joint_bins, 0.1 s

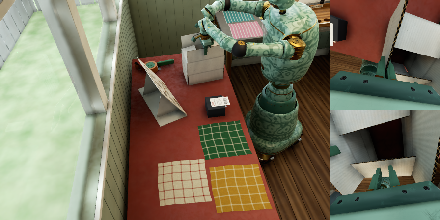R joints 99 33 -75 96 141 -121 97, 492 -121 249, -7 16 -98, 16 -97 -17, 21. L joints 107 7 -85 68 135 -119 111, 550 7 252, 1 -3 -100, 16 -99 3, 3. Torso joints 294. Base. Camera 744 1640 1353, 6 -72 -70, -99 3 -11

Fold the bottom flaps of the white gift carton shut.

128 128 128 129 128 129 128 48 128 128 128 128 128 128 128 0 128 128 128 128
